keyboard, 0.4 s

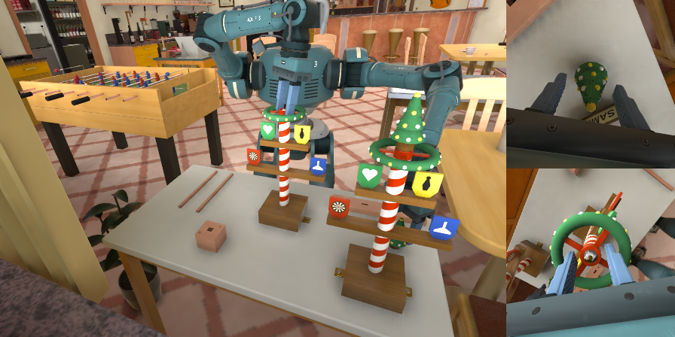R 69 210 666, -16 98 -6, -37 0 93, 40. L 342 494 524, 0 100 1, 34 1 -94, 65. Base. Camera 550, -3 49 87, 100 5 0

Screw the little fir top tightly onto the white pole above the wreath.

L> d1 f26
